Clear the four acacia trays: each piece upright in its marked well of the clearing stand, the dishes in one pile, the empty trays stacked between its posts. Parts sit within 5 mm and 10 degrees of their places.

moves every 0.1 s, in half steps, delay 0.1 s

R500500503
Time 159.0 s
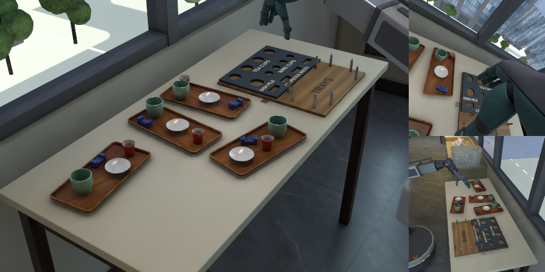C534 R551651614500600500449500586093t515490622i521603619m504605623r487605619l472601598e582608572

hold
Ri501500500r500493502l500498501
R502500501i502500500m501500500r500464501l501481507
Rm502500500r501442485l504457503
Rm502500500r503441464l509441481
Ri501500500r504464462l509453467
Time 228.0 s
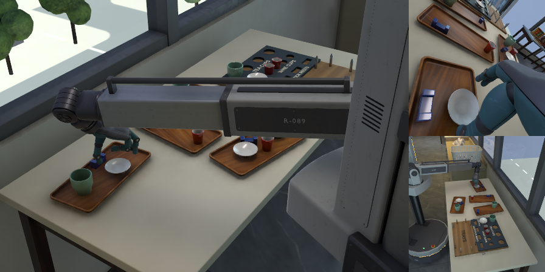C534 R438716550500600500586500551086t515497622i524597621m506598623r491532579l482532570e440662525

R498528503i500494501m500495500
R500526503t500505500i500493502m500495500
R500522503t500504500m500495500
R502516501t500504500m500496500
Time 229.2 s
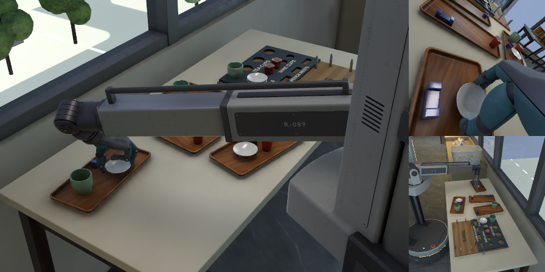C534 R438724550500600500586500551065t515507622i524586623m506587623r492530573l484531564e440669525

Rr500499496l500499496
hold
R502498501r500499496l500500497
R502486501
R504470505r500500496
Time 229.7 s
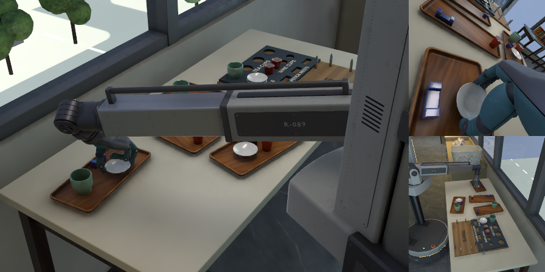C534 R438724550500600500586500551065t515507622i524586623m506587623r492529569l483530559e440669525

R511460516r500500496l500501499
R524456528
R539460544
R554466561
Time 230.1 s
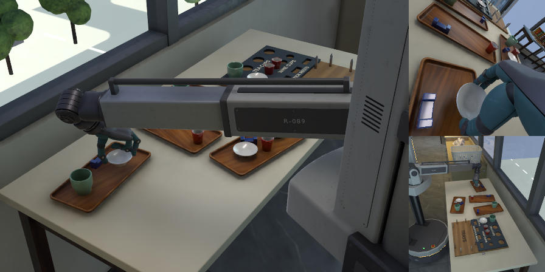C534 R441715554500600500586500551065t515507622i524586623m506587623r492528565l483531557e444660530

R569472579
R577476587
R583480592
R583486592
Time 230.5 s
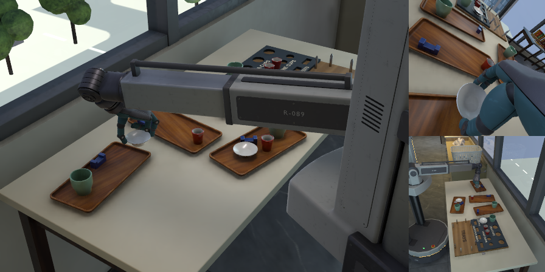C534 R454710568500600500586501551065t515507622i524586623m506587623r492528565l483531557e455657541

R582490594
R584492595
R585494596
R584496595
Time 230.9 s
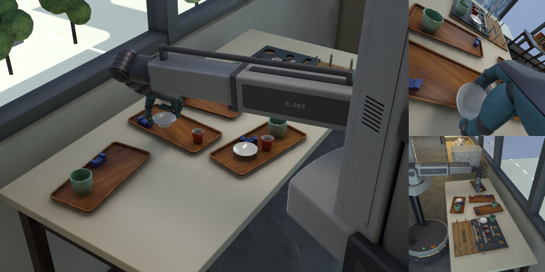C534 R472707588500600499586501551065t515507622i524586623m506587623r492528565l483531557e471654558

R582498594
R584498595
R585498593
R584500595
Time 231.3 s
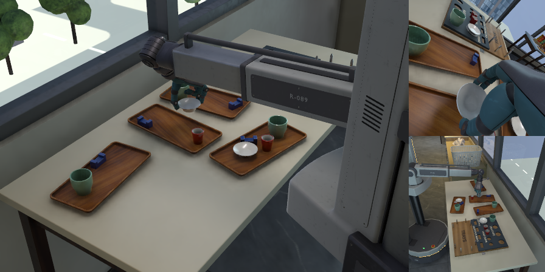C534 R490707608500600499586501551065t515507622i524586623m506587623r492528565l483531557e486654575

R584500595
R584500595
R584502595
R582502594
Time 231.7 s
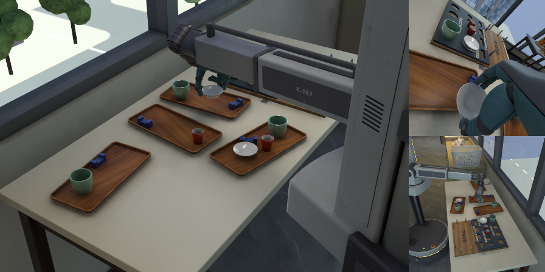C534 R510707631500600499586501551065t515507622i524586623m506587623r492528565l483531557e505654596

R582502594
R584502595
R581504593
R579504589
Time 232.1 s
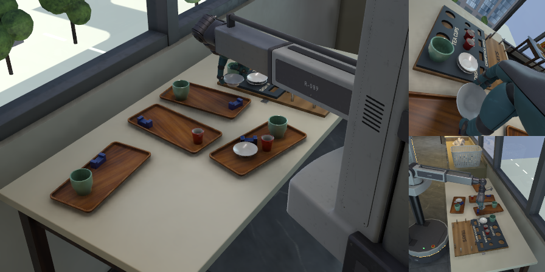C534 R525707648500600499586501551065t515507622i524586623m506587623r492528565l483531557e516654610

R570506580
R560508570
R548510556
R536512542
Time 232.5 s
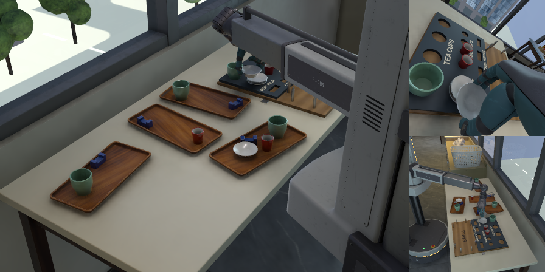C534 R542709666499600499586501551065t515507622i524586623m506587623r492528565l483531557e531656628

R521516526
R510518513
R504512505
hold
